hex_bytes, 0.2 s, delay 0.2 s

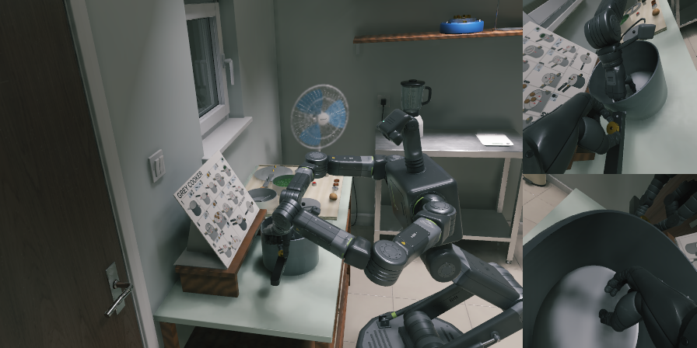R 35 890 1324, 7 99 12, -48 14 -86, 32, tips 15 23 124, 23 71 125, 7 70 125, -10 41 66, -21 39 60. L 14 776 1202, 0 100 0, 33 -1 -94, 10, tips 18 -28 124, 16 -63 125, 7 -45 63, -10 -42 57, -22 -41 51. Base. Camera 911, -3 38 92, 100 7 0

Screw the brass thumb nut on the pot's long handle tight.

8008008008008008009A88008008008008008008008008008008008008008008007FA7FA7FA80680161FDE87FE8228047FB7ED7FF80080080080180F80F7FC80C80B800800800
